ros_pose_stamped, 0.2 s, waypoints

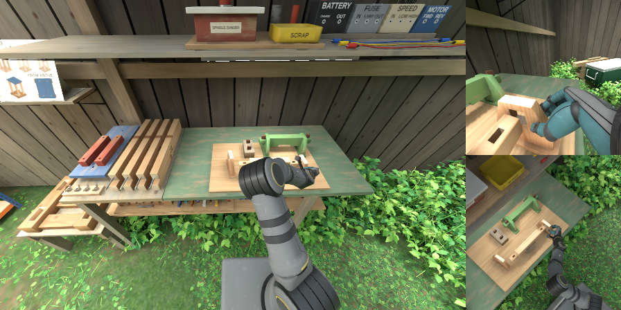R 546 -222 94, 75 4 -66, 2 -100 -3, 13, tips 13 25 104, 19 50 105, 4 51 105. Base. Camera 22 156 698, 73 -2 -69, -3 -100 0
pose: {position: {x: 0.5460, y: -0.2218, z: 0.0938}, orientation: {x: -0.912, y: -0.002, z: -0.411, w: 0.019}}
gripper: {position: 0.0130}
thumb: {thumb_x: 0.0128, thumb_y: 0.0252, thumb_z: 0.1041}
index: {index_x: 0.0191, index_y: 0.0501, index_z: 0.1053}
middle: {middle_x: 0.0039, middle_y: 0.0515, middle_z: 0.1050}
base: {forward: 0.0000, left: 0.0000, turn_left: 0.000}

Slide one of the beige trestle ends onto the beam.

pose: {position: {x: 0.5473, y: -0.2154, z: 0.0942}, orientation: {x: -0.910, y: 0.018, z: -0.413, w: 0.018}}
gripper: {position: 0.0000}
thumb: {thumb_x: 0.0176, thumb_y: 0.0552, thumb_z: 0.0901}
index: {index_x: 0.0162, index_y: 0.0290, index_z: 0.0953}
middle: {middle_x: 0.0041, middle_y: 0.0404, middle_z: 0.1000}
